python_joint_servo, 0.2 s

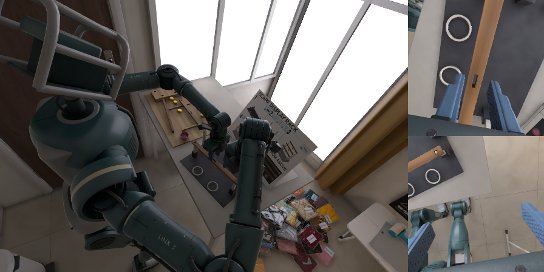R joints 107 66 -83 114 106 -109 50, 379 -300 327, -1 -2 -100, 1 -100 2, 110. L joints 92 -2 -99 75 -86 81 -1, 447 -87 147, -1 0 -100, 98 22 -1, 30. Torso joints 399. Base. Camera 100 -507 869, 37 56 -74, 87 -48 8
right.servo_j([1.869, 1.153, -1.443, 1.988, 1.849, -1.901, 0.877])
right.gripper.move(0.110)
left.servo_j([1.598, -0.038, -1.735, 1.302, -1.493, 1.416, -0.022])
left.gripper.move(0.030)
torso.move(0.399)
base.move(0.000, 0.000, 0.000)

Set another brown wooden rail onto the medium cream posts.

left.servo_j([1.649, 0.092, -1.710, 1.446, -1.470, 1.447, -0.043])
left.gripper.move(0.029)
